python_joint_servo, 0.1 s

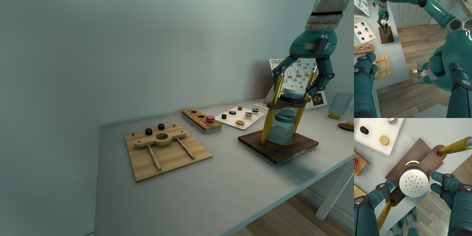R joints 71 72 -48 81 77 -89 141, 565 -419 959, 17 -9 -98, -46 -89 0, 65, tips 0 -42 146, 12 41 147, -12 40 146. L joints 112 55 -29 77 -49 107 -101, 380 85 1381, -16 -67 -72, -98 5 17, 126, tips 0 75 145, 12 -74 147, -12 -74 147. Torso joints 468. Base. Head -9 24. Camera 199 -14 1051, 90 -14 -41, -15 -99 0
right.servo_j([1.244, 1.250, -0.836, 1.414, 1.342, -1.561, 2.459])
right.gripper.move(0.065)
right.move_thumb(0.000, -0.042, 0.146)
right.move_index(0.012, 0.041, 0.147)
right.move_middle(-0.012, 0.040, 0.146)
left.servo_j([1.955, 0.956, -0.500, 1.343, -0.852, 1.865, -1.754])
left.gripper.move(0.126)
left.move_thumb(0.000, 0.075, 0.145)
left.move_index(0.012, -0.074, 0.147)
left.move_middle(-0.012, -0.074, 0.147)
torso.move(0.468)
base.move(0.000, 0.000, 0.000)
head.move(-0.150, 0.420)

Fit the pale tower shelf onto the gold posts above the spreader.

right.servo_j([1.257, 1.259, -0.828, 1.425, 1.351, -1.583, 2.464])
right.gripper.move(0.066)
right.move_middle(-0.012, 0.041, 0.146)
left.servo_j([1.954, 0.957, -0.499, 1.344, -0.851, 1.864, -1.754])
